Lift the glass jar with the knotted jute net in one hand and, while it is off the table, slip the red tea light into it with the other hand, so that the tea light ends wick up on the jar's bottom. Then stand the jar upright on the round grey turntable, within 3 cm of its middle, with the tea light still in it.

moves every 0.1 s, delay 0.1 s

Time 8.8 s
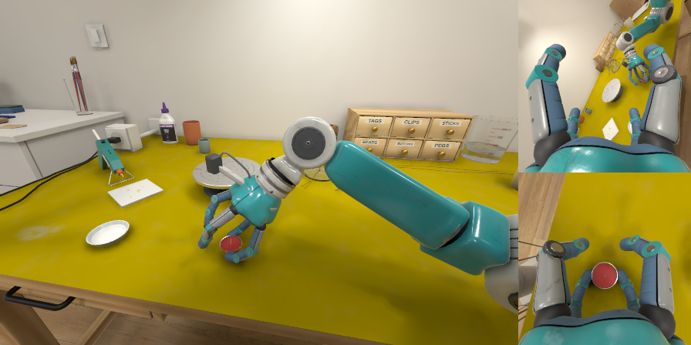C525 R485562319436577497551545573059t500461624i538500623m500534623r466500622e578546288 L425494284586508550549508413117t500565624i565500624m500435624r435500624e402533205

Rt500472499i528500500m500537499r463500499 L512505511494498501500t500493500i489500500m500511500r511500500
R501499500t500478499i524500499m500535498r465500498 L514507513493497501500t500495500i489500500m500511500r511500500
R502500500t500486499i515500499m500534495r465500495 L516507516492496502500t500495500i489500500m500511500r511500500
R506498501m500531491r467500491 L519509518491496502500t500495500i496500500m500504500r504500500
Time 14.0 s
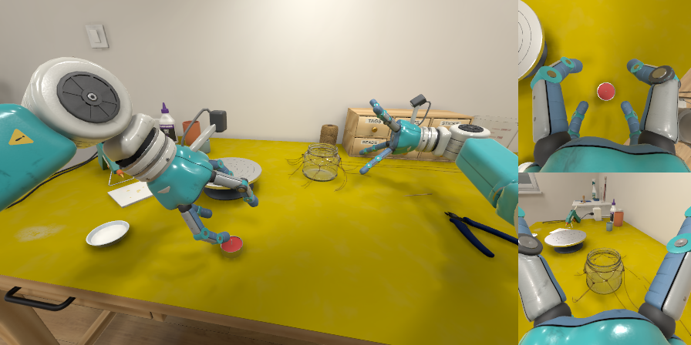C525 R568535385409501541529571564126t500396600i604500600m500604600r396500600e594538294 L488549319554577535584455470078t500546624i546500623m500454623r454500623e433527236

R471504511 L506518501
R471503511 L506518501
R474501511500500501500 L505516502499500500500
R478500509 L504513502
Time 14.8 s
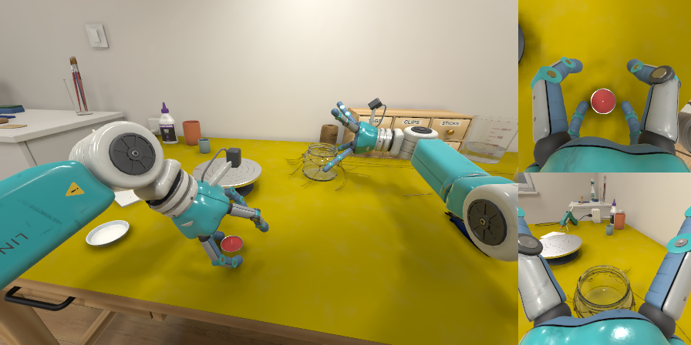C525 R548537393409500542529571564126t500396600i604500600m500604600r396500600e583539300 L492561320554577535584454471078t500546624i546500623m500454623r454500623e436529235

hold
hold
hold
Rm500495506r505500506
Rm500486513r514500513
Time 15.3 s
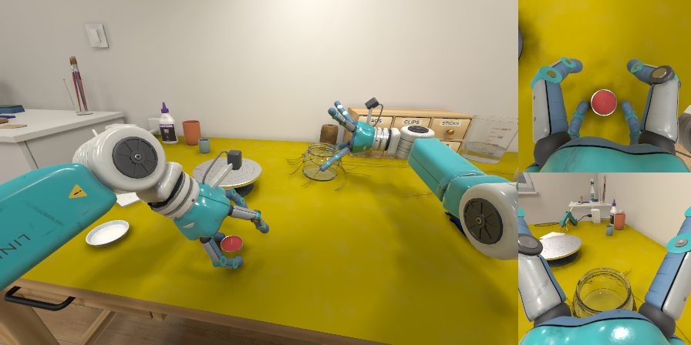C525 R547537394409500542529571564126t500395599i604500600m500604600r396500600e582539300 L492562320554577535584454471078t500546624i546500623m500455623r455500623e436528235

Rm500485514r515500514
Rm500484513r516500513
Rm500483511r517500511
Rm500482510r518500510
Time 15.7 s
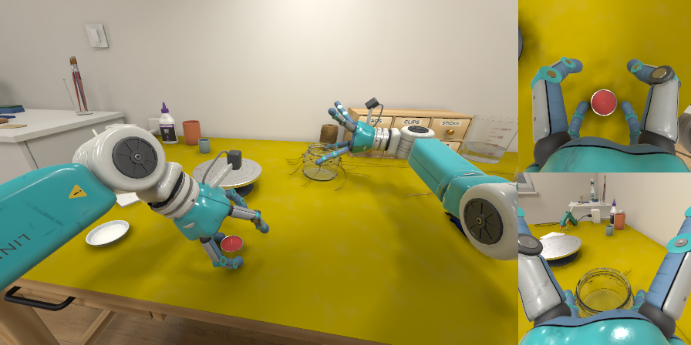C525 R547537394409500542529571564126t500395599i604500600m500583619r417500619e582539300 L492562320554577535584454471078t500546624i546500623m500455623r455500623e436528235

Rm500483508r518500508
Rm500488505r519500507
Rm500489504r519500506
Rm500489505
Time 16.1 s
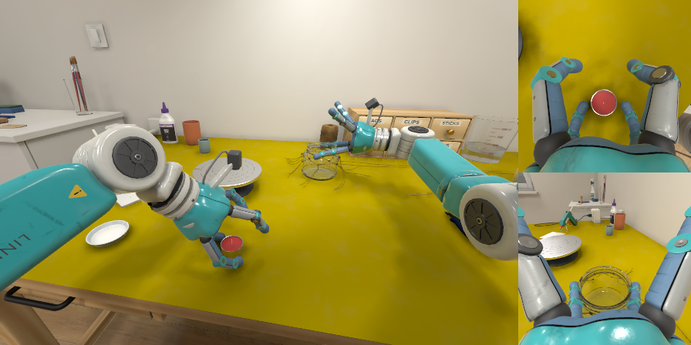C525 R547537394409500542530571564126t500395599i604500600m500574624r429500625e582539300 L492562320554577535584454471078t500546624i546500623m500455623r455500623e436528235

Rm500488505r515500505
Rm500487505r512500504
Rm500484506r508501503
Lt500493500i492500500m500508500r508500500
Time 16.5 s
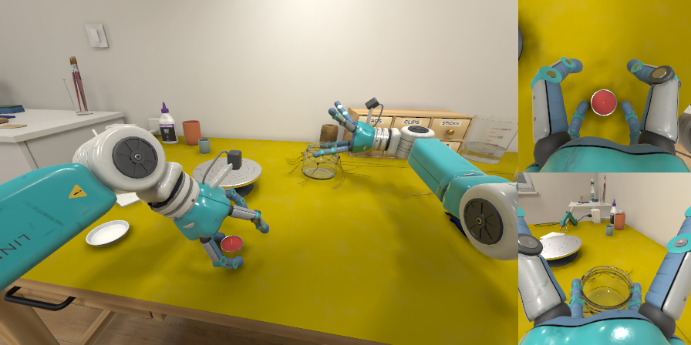C525 R547537394409500542529571564126t500395599i604500600m500575623r433500627e582539300 L492562320554577535584454471078t500546624i546500623m500455623r455500623e436528235

Lt500488500i488500500m500512500r512500500
Lt500488500i488500500m500512500r512500500
Lt500497499i497500499m500503499r503500499
Lt500494498i491500498m500509498r509500498
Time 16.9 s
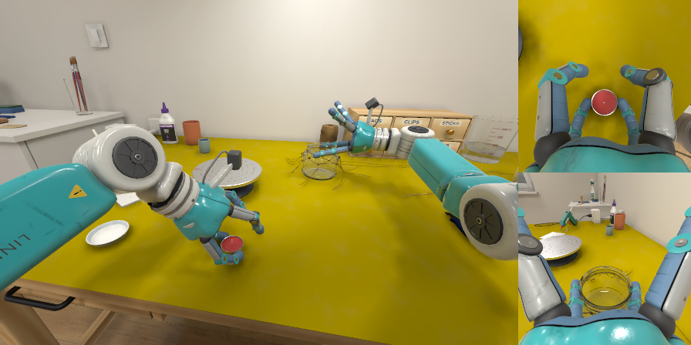C525 R547537394409500542529571564126t500395599i604500600m500573624r431500626e582539300 L492562320554577535584454471057t500535624i535500623m500465623r465500623e436528235

Lt500491497i487500496m500514496r514500496
Lt500489498i486500497m500515497r515500497
Lm500513497r513500497
Lt500497499
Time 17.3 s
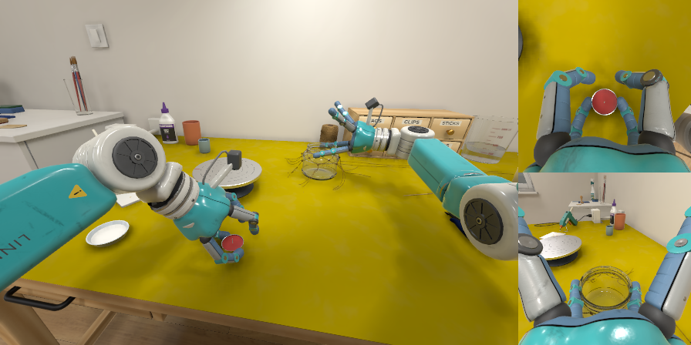C525 R547537394409500542529571564126t500395599i604500600m500573624r431500626e582539300 L492562320554577535584454471044t500525621i523500620m500468623r468500623e436528235

Lt500506502i509500503m500501501r501500501
hold
hold
Lm500503500r503500500
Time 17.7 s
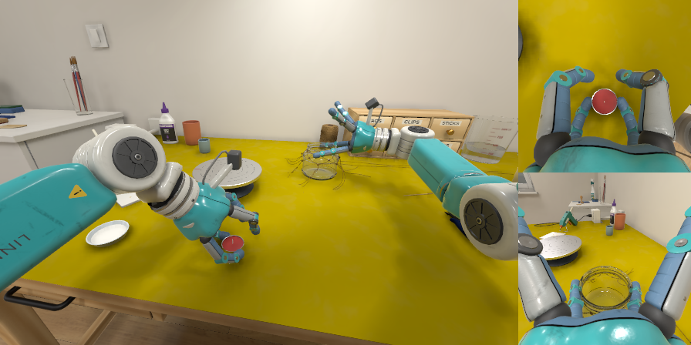C525 R547537394409500542529571564126t500395599i604500600m500573624r431500626e582539300 L492562320554577535584454471050t500530623i529500622m500466624r466500624e436528235

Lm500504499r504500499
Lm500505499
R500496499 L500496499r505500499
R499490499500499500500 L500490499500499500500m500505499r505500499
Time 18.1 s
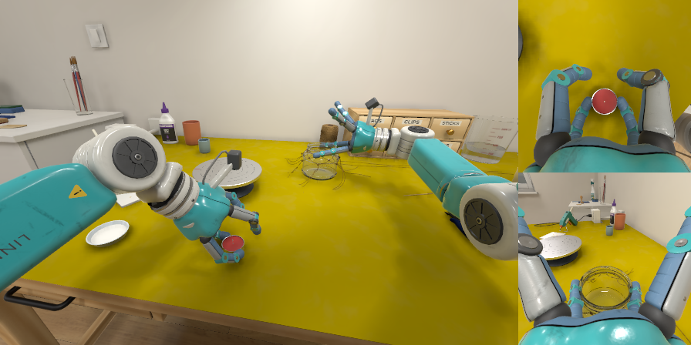C525 R547536394409500542529571564126t500395599i604500600m500573624r431500626e582539300 L492562320554577535584454471051t500531623i531500623m500466624r466500624e436528235

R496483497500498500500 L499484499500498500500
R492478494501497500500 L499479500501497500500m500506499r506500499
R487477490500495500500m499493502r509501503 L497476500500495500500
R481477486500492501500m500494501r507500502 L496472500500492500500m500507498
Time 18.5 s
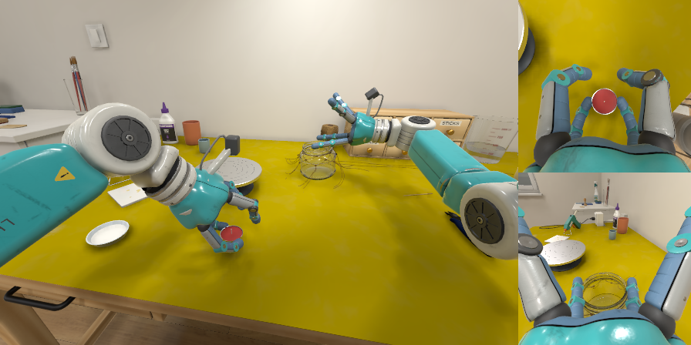C525 R545530392408500539527570566126t500395599i604500600m500562628r438500629e583539300 L492555320552577537585454474051t500531623i531500623m500467624r467500624e435527236

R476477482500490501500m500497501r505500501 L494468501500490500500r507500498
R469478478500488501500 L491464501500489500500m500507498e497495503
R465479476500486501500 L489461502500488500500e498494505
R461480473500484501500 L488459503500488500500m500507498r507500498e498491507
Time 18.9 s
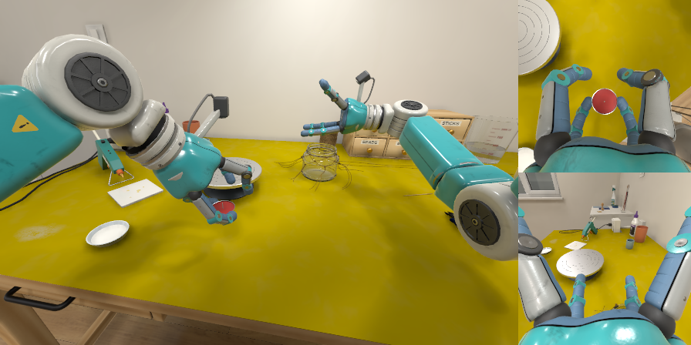C525 R533521384403499524516571569126t500395599i604500600m500559629r445500630e581539301 L488542321546577544588454487050t500531623i531500623m500467623r467500623e432525237

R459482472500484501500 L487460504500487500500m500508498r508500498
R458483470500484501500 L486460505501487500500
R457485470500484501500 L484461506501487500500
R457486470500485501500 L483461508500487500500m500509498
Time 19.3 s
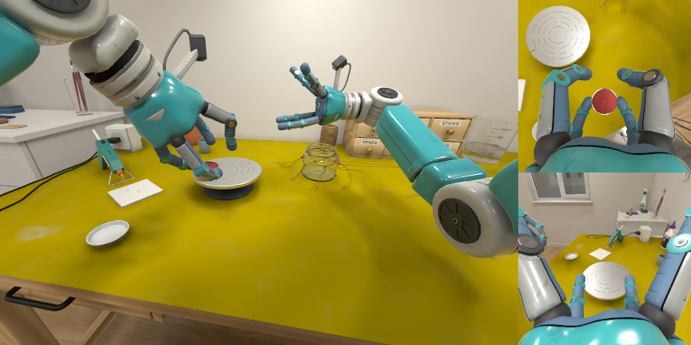C525 R512513370400497497496571570126t500395599i604500600m500558630r444500630e573539303 L481523324535576554589454506050t500531623i531500623m500467623r467500623e431519242

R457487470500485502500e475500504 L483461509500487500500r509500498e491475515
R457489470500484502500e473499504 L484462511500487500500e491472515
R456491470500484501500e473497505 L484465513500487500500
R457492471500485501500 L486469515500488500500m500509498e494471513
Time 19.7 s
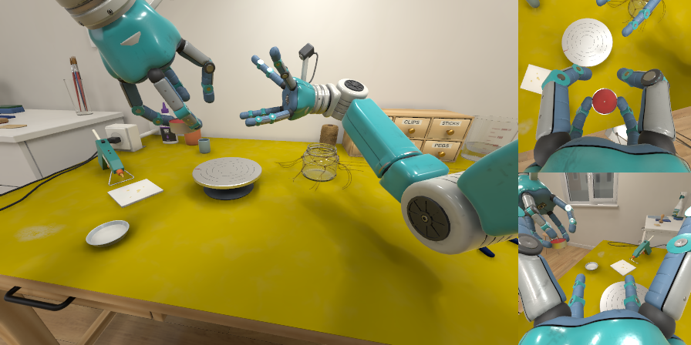C525 R495509358403495477481571568126t500395599i604500600m500558630r444500630e565538305 L474509329526576559586454521050t500531623i531500623m500467623r467500623e428510247

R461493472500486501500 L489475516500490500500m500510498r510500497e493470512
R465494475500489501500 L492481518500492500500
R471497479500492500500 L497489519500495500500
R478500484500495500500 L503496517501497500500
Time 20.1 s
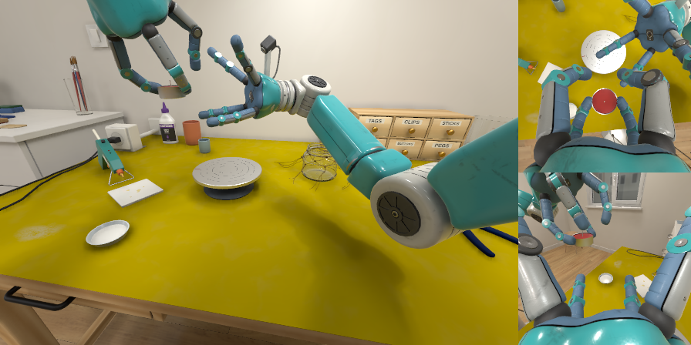C525 R479507347409494459468571563126t500395599i604500600m500558630r444500630e554537306 L470499336517577562582454534050t500531623i531500623m500467623r468500623e427498252

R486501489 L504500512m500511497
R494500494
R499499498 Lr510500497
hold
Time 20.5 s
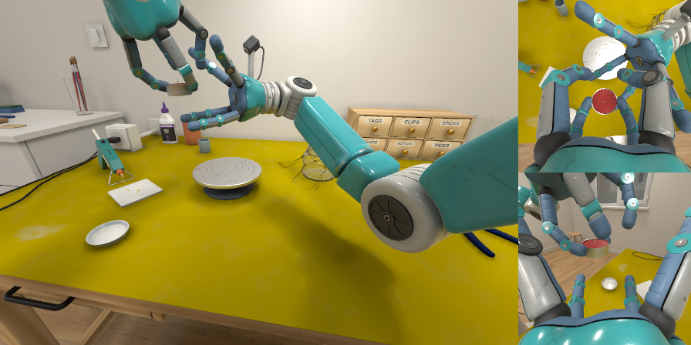C525 R474508343410494457466571562126t500395599i604500600m500558630r444500630e550537305 L471499341516576563582454535050t500531623i531500623m500467623r468500623e430495254

Lm500512497
R505499502t500503503i499500502m500532484r470500487 Lr511500497
R513499506501501500500t500500499i501500498m500547469r450500468 Lr511500498
R521499510500502500500r455500470
R528499513500504500500t500497496
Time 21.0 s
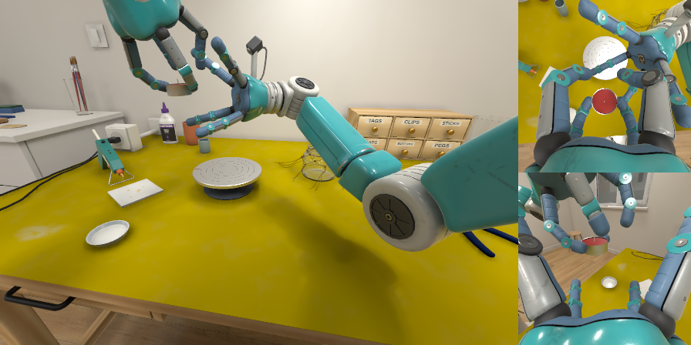C525 R477508345410494458466570563126t500400604i604500601m500590614r412500615e553537306 L471499341516576563582454535050t500531623i531500623m500468623r468500623e429495254

R535499517500507500500t500495495
R541500521500510499500t500494494 Lm500512496r512500497
R544501524500512499500 Lm500513496
R546502525500512499500
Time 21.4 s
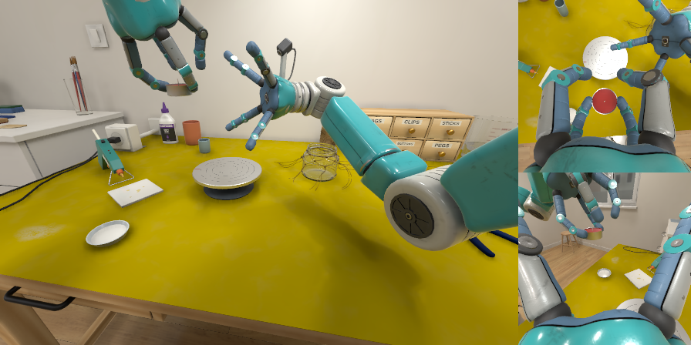C525 R492508354405495469475571566126t500397601i602500602m500604600r397500601e564538305 L471499341516576563582454535050t500531623i531500623m500468623r468500624e429495254

R546503525500512500500 Lr512500496
R546504526500513500500e522500496
R546505525500513499500e520500496 Lr513500496
R547506524500513499500
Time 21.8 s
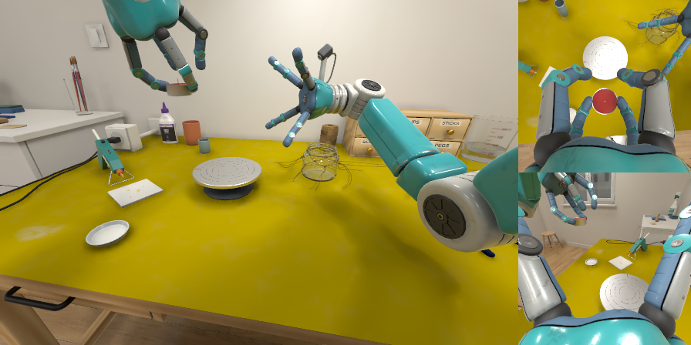C525 R510510364401496485486571569126t500395599i602500602m500604600r396500601e572538305 L471499341516576563582454535049t500531623i531500623m500468623r468500623e429495254

R548507522500513499500
R548507520500513499500
R549507518500513499500
R550508515500513499500 Lm500513496
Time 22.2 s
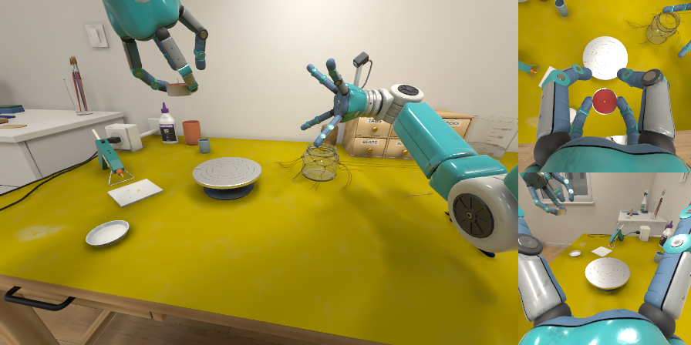C525 R533514375400497506503571570126t500395599i602500602m500604600r396500601e584537302 L471499341516576563582454535049t500531623i531500623m500468623r468500623e429495254

R550509512501512499500 Lr514500496
R551510509501512499500
R550513507500513499500
R547517506500513500500
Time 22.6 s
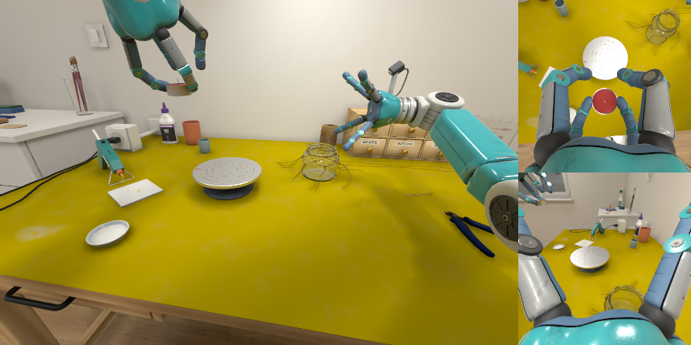C525 R552518380402499522515571569126t500395599i602500602m500604600r396500601e591537299 L471499341516576563582454535049t500531623i531500623m500468623r468500623e429495254

R538521505500511500500 Lm500514496
R525526506500508499500
R511527506500506499500
R499523506 Lr515500495
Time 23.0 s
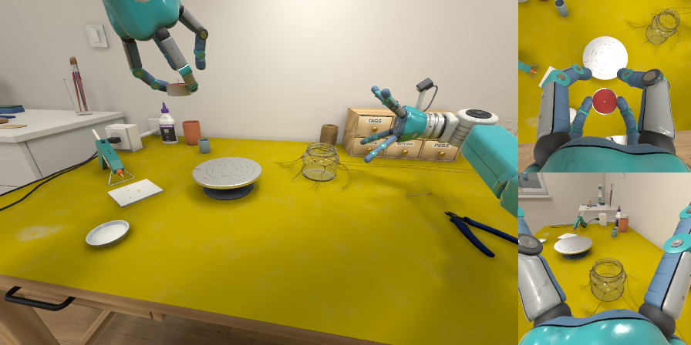C525 R569527383407499538526570566126t500395599i602500602m500604600r396500601e595537294 L471499341516576563582454535049t500531623i531500623m500468623r468500623e429495254

R494515504500502500500
R495506502
hold
hold
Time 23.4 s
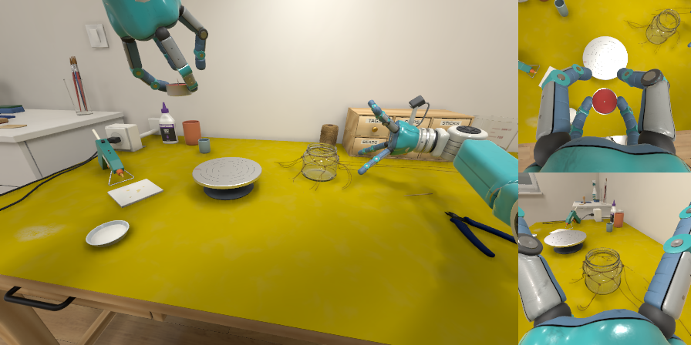C525 R568535385409500541529570565126t500395599i602500602m500604600r396500601e593539294 L471500341516576563582454535049t500531623i531500623m500468623r468500623e429495254

hold
R493501502
R484503504
R476504507 Lm500515496
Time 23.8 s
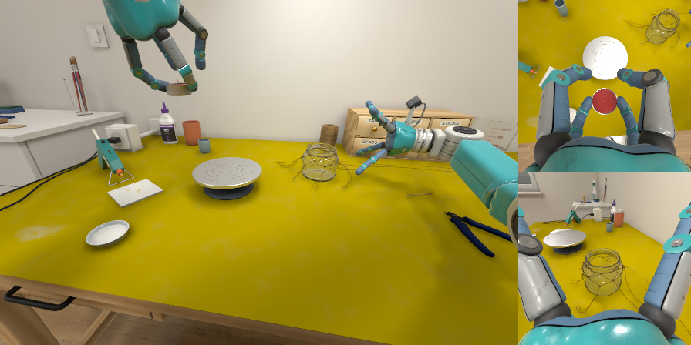C525 R564536386409500541529570565126t500395599i602500602m500604600r396500601e591539295 L471499341516576563582454535049t500531623i531500623m500468623r468500623e429495254

R473504508 Lr515500496
R473502509
R476501508
R479499508
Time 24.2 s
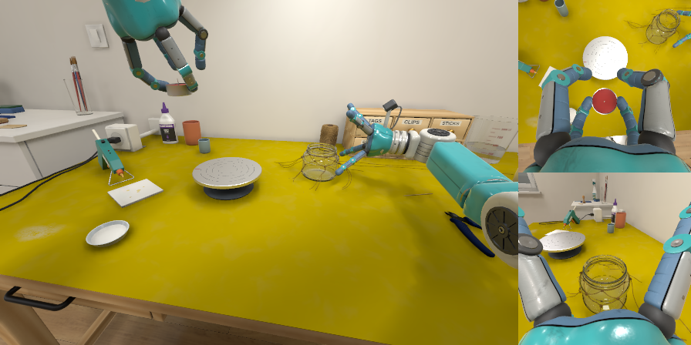C525 R554537389409500541529570565126t500395599i602500602m500604600r396500601e587540296 L471499341516576563582454535049t500531623i531500623m500468623r468500623e429495254

R482499507499500500500 Lr516500495
R486499506
R490499504
hold
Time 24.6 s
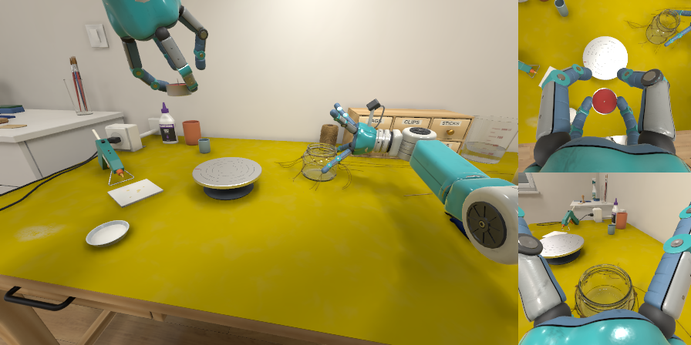C525 R547537392409500541529571564126t500395599i602500602m500604600r396500601e582539299 L471500341516576563582454535050t500531623i531500623m500468623r468500623e429495254

hold
R500499499 Lm500516495
hold
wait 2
Rm500491509r508500508
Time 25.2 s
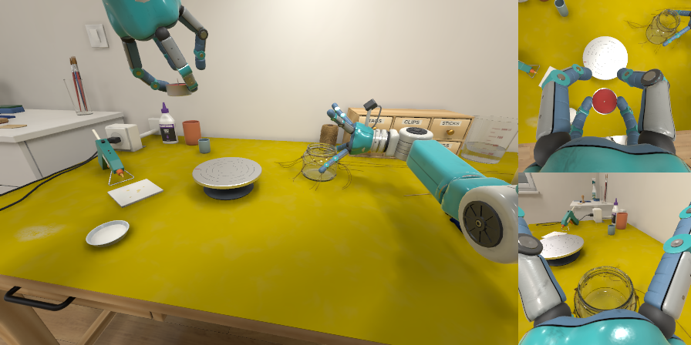C525 R546538393409500541529571564126t500395599i602500602m500604600r396500601e582539299 L471500341516576563582454535049t500531623i531500623m500468623r468500623e429495254

Rm500485514r515500514
Rm500485513r515500513 Lr517500495
Rm500484512r516500512
Rm500505496r517500510 Lm500517495
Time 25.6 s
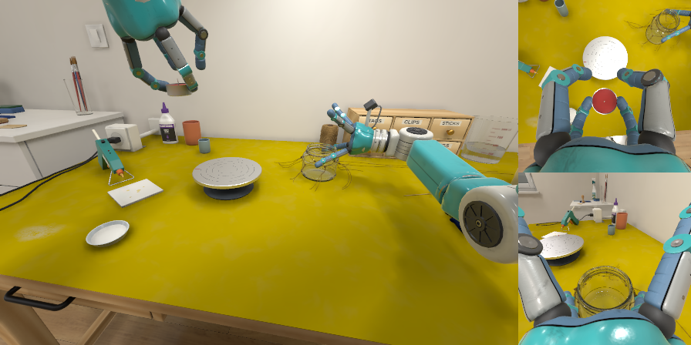C525 R546538393409500541529571564126t500395599i602500602m500586617r414500617e582539299 L471500341516576563582454535050t500531623i531500623m500468623r468500623e429495254

Rm500501500r518500509
Rm500499500r518500508
Rm500496503r519500507
hold
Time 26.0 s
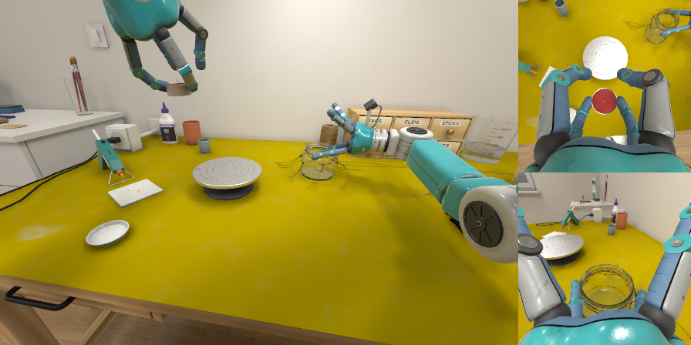C525 R546537393409500541529571564126t500395599i602500602m500588616r433500627e582539299 L471499341516576563582454535050t500531623i531500623m500468623r468500623e429495254

Rr506501502
Rm499494504r500501500
Rm499494504r498502499
hold
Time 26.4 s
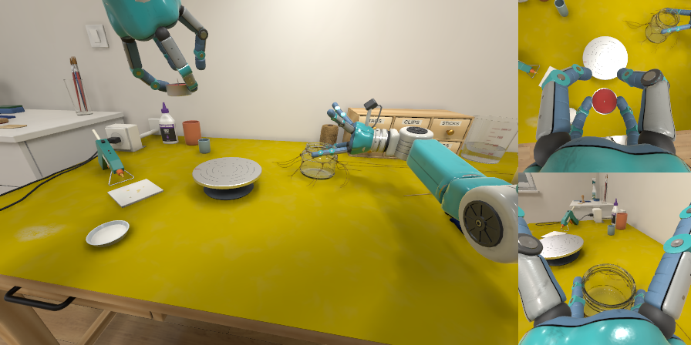C525 R546537393409500541529570565126t500395599i602500602m500586617r437500628e582539300 L471499341516576563582454535050t500531623i531500623m500468623r468500623e429495254

Ri501500499r504500501
Rm500499501r505500502 Lm500518494
hold
Rr502500501
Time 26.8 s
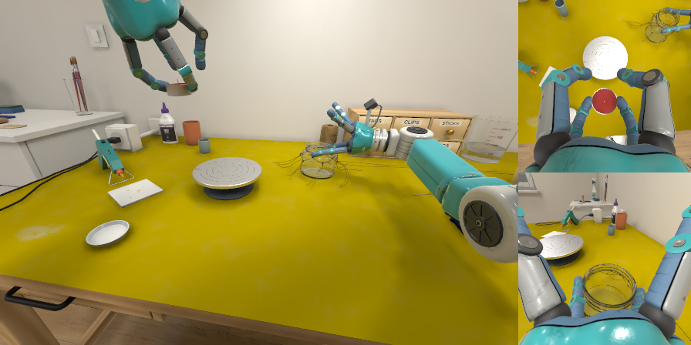C525 R546537393409500541529570565126t500395599i603500602m500585618r439500629e582539300 L471499341516576563582454535049t500531623i531500623m500468623r468500623e429495254

Rr504500501
Rr508500502
hold
hold
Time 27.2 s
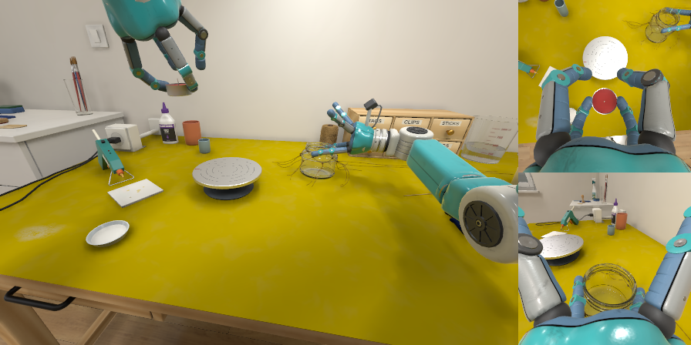C525 R546537393409500541529570565126t500395599i603500601m500585618r441500629e582539299 L471499341516576563582454535049t500531623i531500623m500468623r468500623e429495254

hold
Rm500506496r502500501 Lm500518494
Rm500510492r491500497
Rm500512490r484500494
Rm500506495r482500493
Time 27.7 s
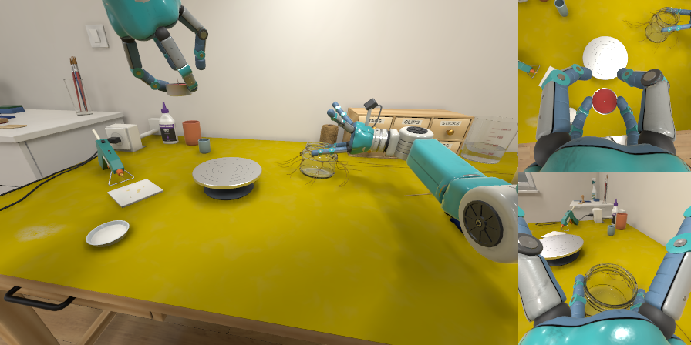C525 R543535398408500540529570565126t500395599i603500601m500588615r439500629e579537305 L468497345516576563581454535049t500531623i531500623m500468623r468500623e427493258

Rm500506495r482500492
Rm500504496r482500490
Rm500503497r488500493 Lm500519494r518500494
Rm500501499
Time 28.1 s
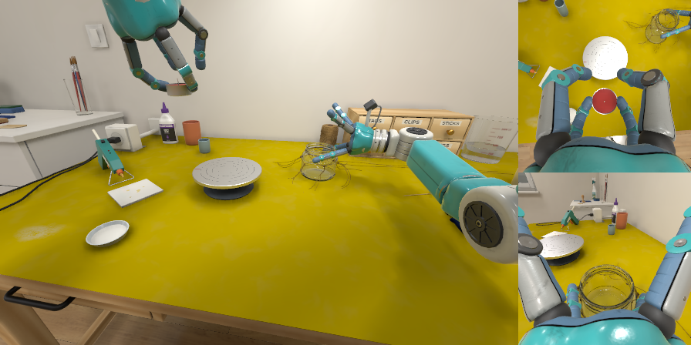C525 R546538393409500541529571564126t500395599i603500601m500594611r421500621e582539299 L471499341516576563582454535049t500531623i531500623m500468623r468500623e429495254

Rm500502498r494500495
Rr494500495
Rr494500495
Rr494500495
R501498500r494500495
R500497502r494500495
R499496504501500500500r494500495
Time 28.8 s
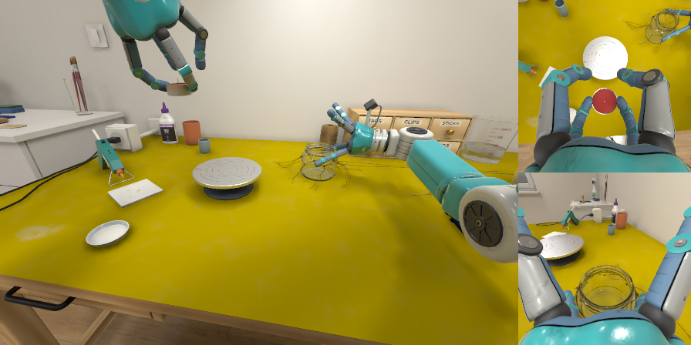C525 R546537393409500541529571564126t500395599i603500601m500593611r411500615e582539299 L471499341516576563582454535049t500531623i531500623m500468623r468500623e429495254

Rr494500495
Rr494500495
R500499499r495500495
hold
